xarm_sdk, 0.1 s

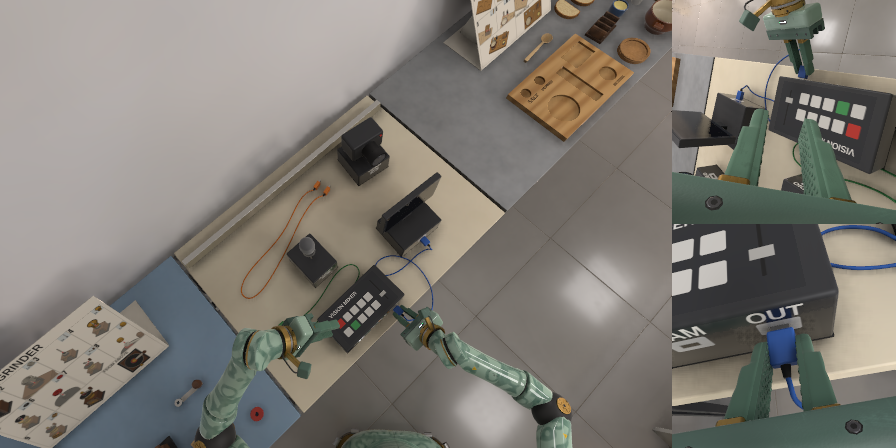R 605 38 889, 52 54 -66, 72 -69 0, 20. L 529 232 1131, 28 -71 -65, -48 48 -73, 26. Base. Camera 441 175 2129, 33 5 -94, 4 -100 -4
right.set_servo_cartesian([604.8, 37.5, 888.6, 179.8, -48.8, 46.3])
right.set_gripper_position(153)
left.set_servo_cartesian([528.8, 231.5, 1131.0, -131.4, -12.2, -148.2])
left.set_gripper_position(199)
base.move(0.0, 0.0, 0.0)

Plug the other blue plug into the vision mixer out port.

right.set_servo_cartesian([610.7, 43.2, 889.0, 179.6, -49.2, 46.4])
right.set_gripper_position(0)
left.set_servo_cartesian([529.6, 232.1, 1130.5, -131.4, -12.2, -148.2])
base.move(0.0, 0.1, 0.0)
